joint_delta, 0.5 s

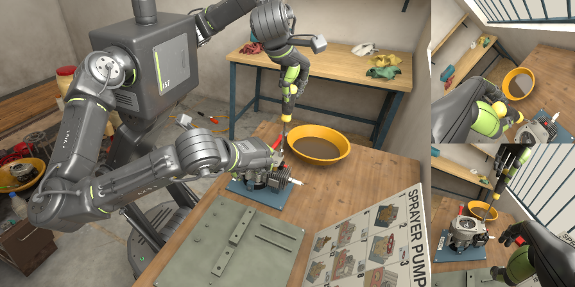R joints 37 55 -24 111 99 -70 -21, 435 -183 1041, -2 34 -94, 49 82 29, 46, tips 15 16 124, 24 77 126, 6 77 125, -10 40 66, -21 39 59. L joints 122 -2 -106 78 104 -113 143, 460 11 1149, -1 1 -100, -29 -96 -1, 22, tips 16 -28 124, 21 -64 126, 4 -64 126, -13 -57 122, -28 -59 109. Torso joints 453. Base. Camera 604 -639 1476, -40 70 -60, 87 48 -2

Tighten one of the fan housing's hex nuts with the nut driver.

R500499499499500500499501t500500500i500500500m500500500r500500500l500500500 L524647537744334713162485t501466486i500522492m501514494r500501500l500500500 B500500500
